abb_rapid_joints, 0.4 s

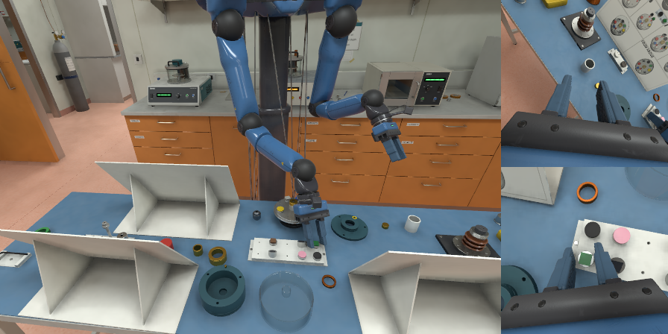R joints -23 16 72 -11 -56 -161, 618 -25 34, 56 7 -83, 13 -99 0, 31. L joints 15 -18 135 0 -72 -160, 448 314 204, 68 19 -70, 48 -84 24, 40. Torso joints 793. Base. Camera 1147 -290 647, -85 11 -51, 15 99 -3
T_ROB_R: MoveAbsJ [-23.0,15.6,72.4,-10.9,-55.5,-160.8], vmax, fine, tool0;
T_ROB_R: g_MoveTo 31.3;
T_ROB_L: MoveAbsJ [14.7,-18.1,135.0,-0.4,-71.7,-159.7], vmax, fine, tool0;
T_ROB_L: g_MoveTo 40.0;
Set_torso [792.7];
Set_base [0.0,0.0,0.0];

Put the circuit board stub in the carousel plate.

T_ROB_R: MoveAbsJ [-23.1,15.6,72.3,-10.9,-55.4,-160.7], vmax, fine, tool0;
T_ROB_R: g_MoveTo 0.3;
Set_base [0.0,0.1,0.0];
